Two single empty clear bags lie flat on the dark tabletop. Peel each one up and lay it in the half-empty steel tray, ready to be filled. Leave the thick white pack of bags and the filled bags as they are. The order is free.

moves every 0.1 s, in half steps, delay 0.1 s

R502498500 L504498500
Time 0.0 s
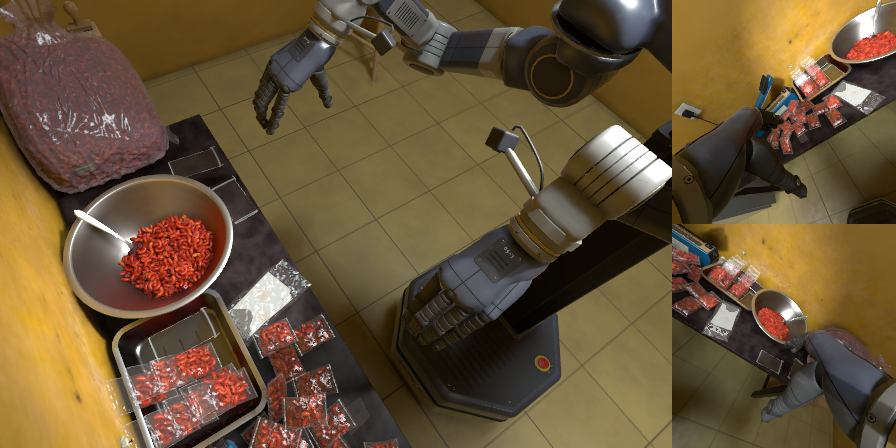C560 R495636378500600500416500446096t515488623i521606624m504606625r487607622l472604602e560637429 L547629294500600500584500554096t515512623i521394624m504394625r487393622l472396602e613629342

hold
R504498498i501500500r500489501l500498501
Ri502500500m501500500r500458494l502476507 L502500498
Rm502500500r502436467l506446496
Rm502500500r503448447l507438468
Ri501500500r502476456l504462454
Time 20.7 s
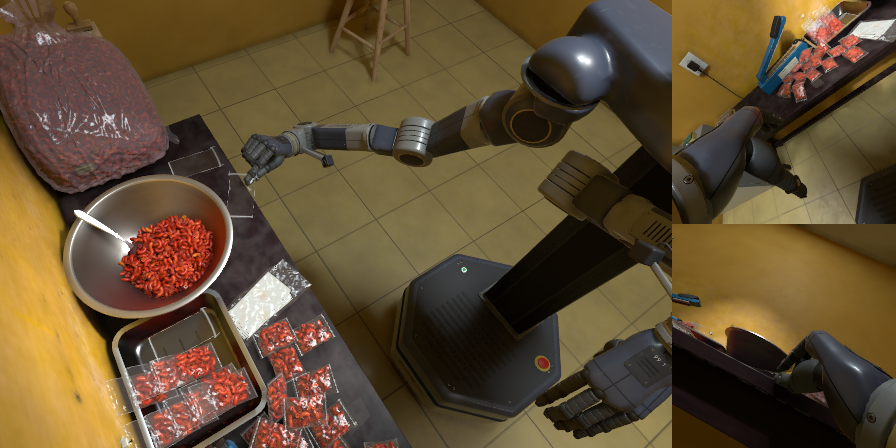C560 R467695385442521421488402483000t514538626i516553626m506543571r490540563l478540557e561681405 L597651272500600500584500554096t515512623i521394624m504394625r487393622l472396602e613638348

hold
hold
hold
hold
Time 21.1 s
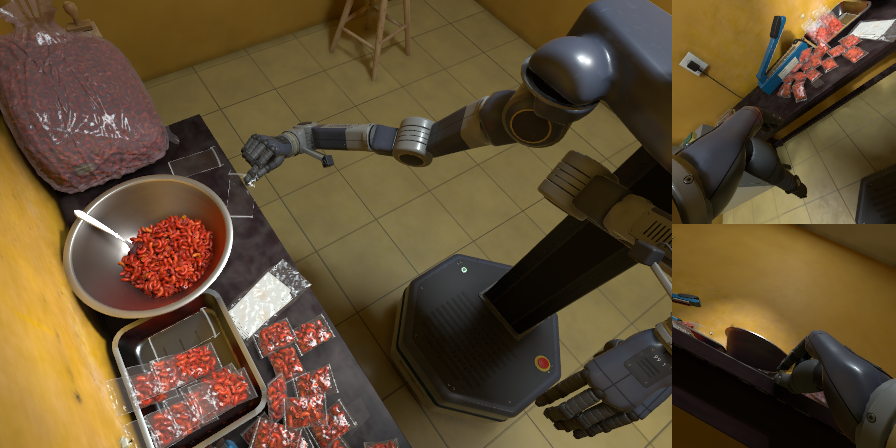C560 R467695385442521421488402483000t514538626i516553626m506543571r490540563l478540557e561681405 L597651272500600500584500554096t515512623i521394624m504394625r487393622l472396602e613638348

R502480498500502498500
R500462496502506496500
R502458494506512494500
R504460492510518490500
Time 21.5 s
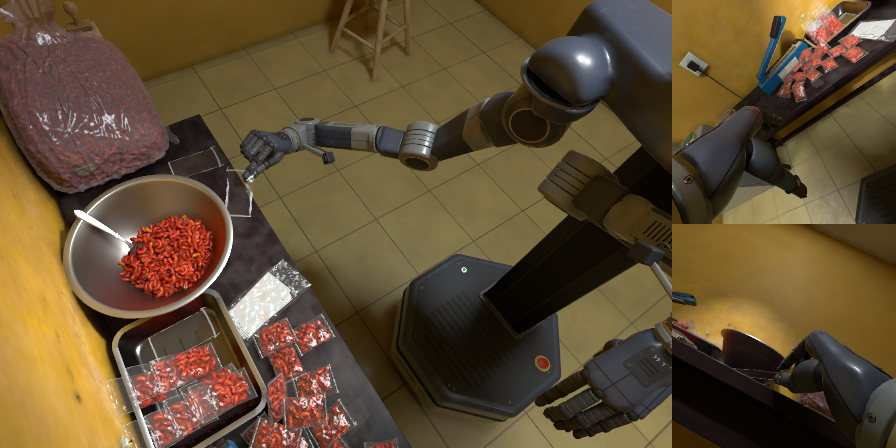C560 R467688385438526426482403481000t514538626i516553626m506543571r490540563l478540557e568685404 L597651272500600500584500554096t515512623i521394624m504394625r487393622l472396602e613638348

R506462492514524488500e568532486
R506462490516528486500
R506462488516528486500
R506462488516528486500
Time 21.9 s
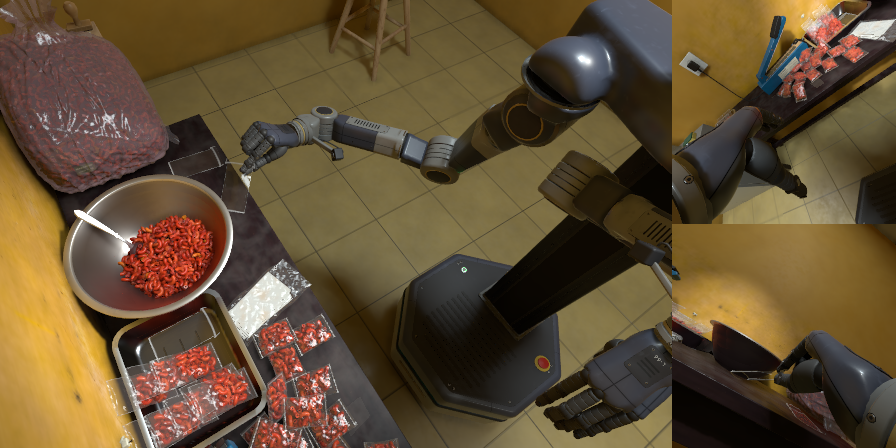C560 R467681383428542444467409474000t514538626i516553626m506543571r490540563l478540557e582692400 L597651272500600500584500554096t515512623i521394624m504394625r487393622l472396602e614638348

R506462484516528486500
R508462480514530486500
R514466472514530484500
R522470464516528484500e524512466
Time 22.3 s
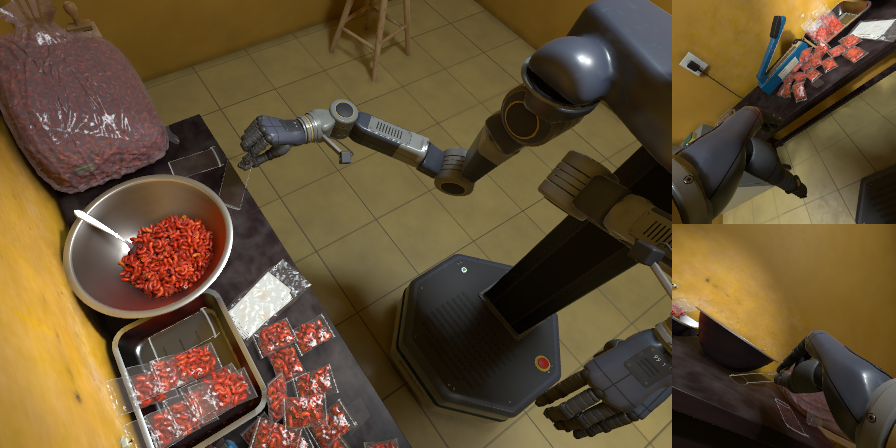C560 R469674379424556466450417474000t514538626i516553626m506543571r490540563l478540557e589695394 L597651272500600500584500554096t515512623i521394624m504394625r487393622l472396602e614638348

R526474458514526488500e522512458
R530478452514524488500
R534482448514522488500
R536486444512522488500
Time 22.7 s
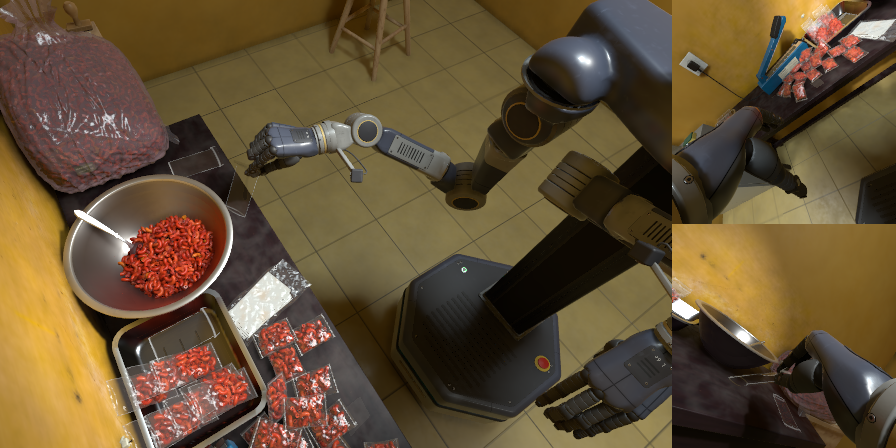C560 R476670368426566486438425475000t514538626i516553626m506543571r490540563l478540557e594697385 L597651272500600500584500554096t515512623i521394624m504394625r487393622l472396602e614638348

R536488442512522488500
R536488442512522488500
R538486442512524488500
R538486438514524486500
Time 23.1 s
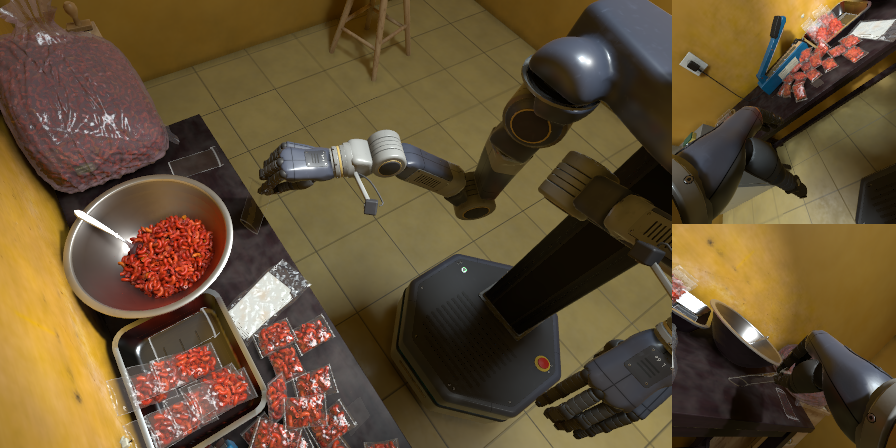C560 R484668355432573504428434480000t514538626i516553626m506543571r490540563l478540557e594697382 L597651272500600500584500554096t515512623i521394624m504394625r487393622l472396602e614638348

R536484432516526486500
R530480426514528486500
R522474420512526488500
R512470412510520490500e358448465
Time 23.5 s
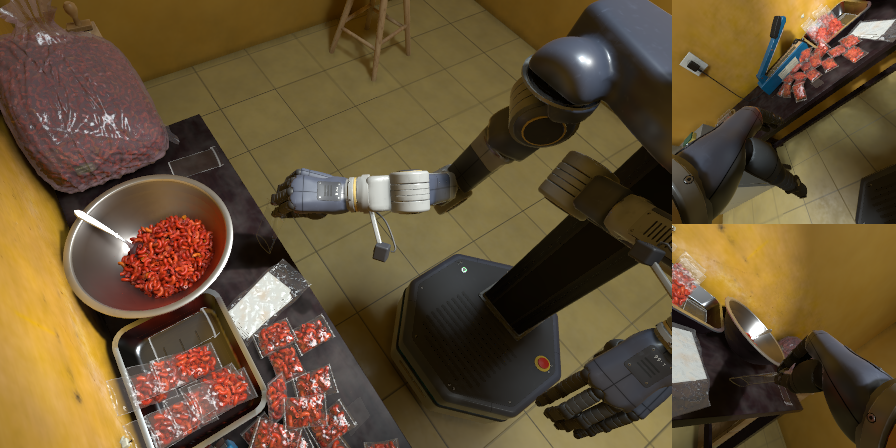C560 R490664339442578524419443489000t514538626i516553626m506543571r490540563l478540557e572693382 L597651272500600500584500554096t515512623i521394624m504394625r487393622l472396602e614638348

R498466404508514492500
R488464404506512494500
R484464410506510494500
R486468424504508494500
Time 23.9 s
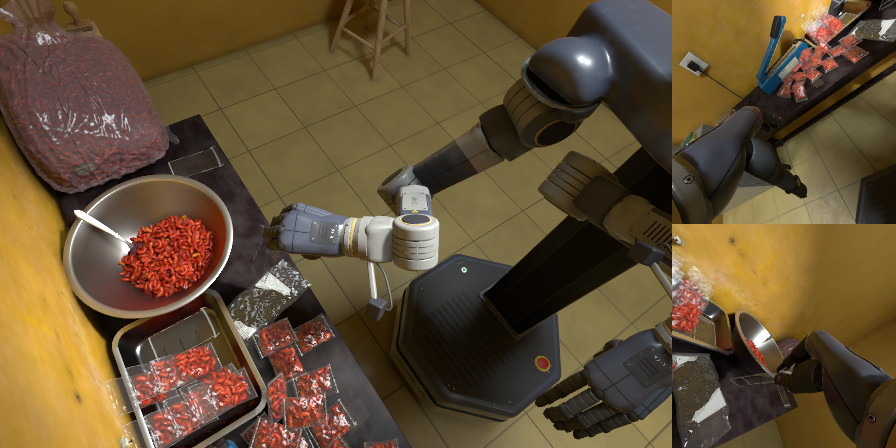C560 R487656319448579533415447494000t514538626i516553626m506543571r490540563l478540557e548679367 L597651272500600500584500554096t515512623i521394624m504394625r487393622l472396602e614638348

R492478446502504496500
R496488470502502498500
R498494488
hold
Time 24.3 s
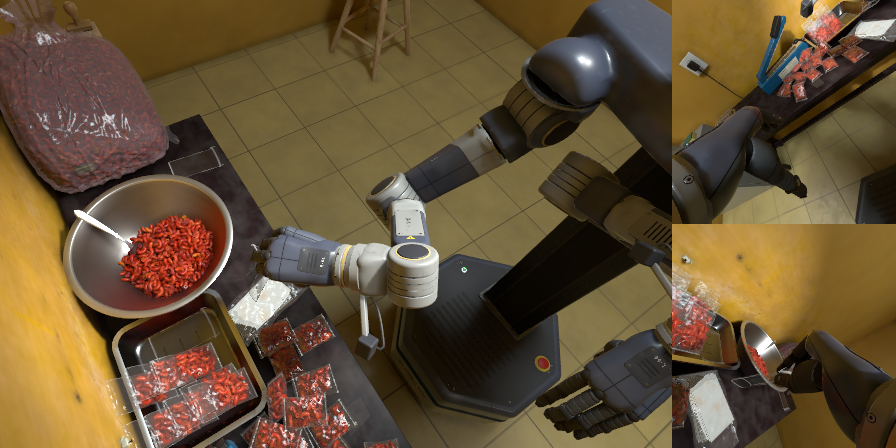C560 R485654313450579535414449495000t514538626i516553626m506543571r490540563l478540557e544673359 L597651272500600500584500554096t515512623i521394624m504394625r487393622l472396602e614638348

hold
hold
hold
hold
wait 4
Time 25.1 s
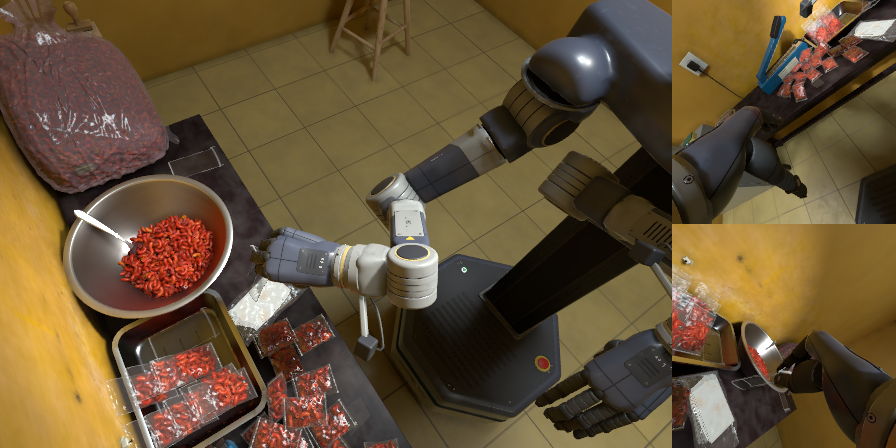C560 R485654313450579535415448495000t514538626i516553626m506543571r490540563l478540557e544673359 L597651272500600500584500554096t515512623i521394624m504394625r487393622l472396602e614638348

hold
hold
hold
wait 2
R488496492498500504500
